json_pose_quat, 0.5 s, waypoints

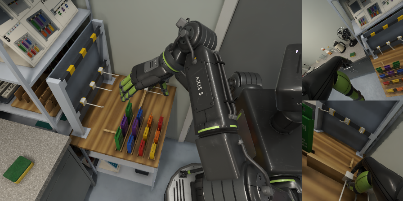R 419 -520 62, 23 13 -97, 95 -23 19, 12, tips 15 28 124, 15 65 125, 7 43 74, -10 40 66, -22 39 60. L 422 -67 583, 0 0 -100, -100 0 0, 96, tips 15 12 123, 21 -106 124, 4 -106 125, -13 -107 122, -28 -104 102. Base. Camera 418 304 1044, -2 -59 -80, -100 -2 4
{"right": {"position": [0.419, -0.520, 0.062], "rotation": [0.020, 0.774, 0.619, 0.130], "gripper": 0.012, "thumb": [0.015, 0.028, 0.124], "index": [0.015, 0.065, 0.125], "middle": [0.007, 0.043, 0.074], "ring": [-0.010, 0.040, 0.066], "little": [-0.022, 0.039, 0.060]}, "left": {"position": [0.422, -0.067, 0.583], "rotation": [0.000, 0.707, -0.707, -0.001], "gripper": 0.096, "thumb": [0.015, 0.012, 0.123], "index": [0.021, -0.106, 0.124], "middle": [0.004, -0.106, 0.125], "ring": [-0.013, -0.107, 0.122], "little": [-0.028, -0.104, 0.102]}, "base": [0.000, 0.000, 0.000]}

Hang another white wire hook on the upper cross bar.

{"right": {"position": [0.420, -0.521, 0.063], "rotation": [0.023, 0.774, 0.620, 0.128], "gripper": 0.000, "thumb": [0.015, 0.035, 0.123], "index": [0.017, 0.055, 0.124], "middle": [0.007, 0.043, 0.073], "ring": [-0.010, 0.040, 0.065], "little": [-0.021, 0.039, 0.059]}}
